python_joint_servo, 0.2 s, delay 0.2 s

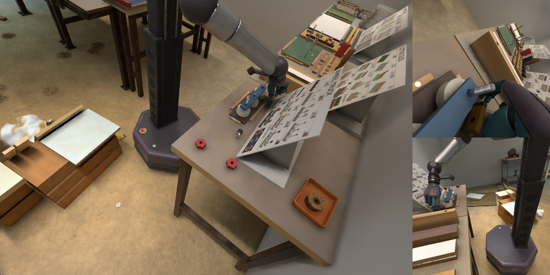R joints 32 111 63 80 -68 33 -91, 495 213 846, 27 12 -96, -41 91 0, 72, tips 15 3 124, 24 90 125, 6 90 125, -10 40 66, -21 39 60. Torso joints 928. Base. Camera 790 -553 1412, -39 49 -78, 62 77 17
arm.servo_j([0.553, 1.939, 1.097, 1.402, -1.178, 0.584, -1.587])
arm.gripper.move(0.072)
arm.move_thumb(0.015, 0.003, 0.124)
arm.move_index(0.024, 0.090, 0.125)
arm.move_middle(0.006, 0.090, 0.125)
arm.move_ring(-0.010, 0.040, 0.066)
arm.move_little(-0.021, 0.039, 0.060)
torso.move(0.928)
base.move(0.000, 0.000, 0.000)

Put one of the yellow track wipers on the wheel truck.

arm.servo_j([0.554, 1.939, 1.096, 1.403, -1.179, 0.583, -1.587])
arm.gripper.move(0.050)
arm.move_thumb(0.015, 0.013, 0.124)
arm.move_index(0.024, 0.080, 0.125)
arm.move_middle(0.006, 0.080, 0.125)
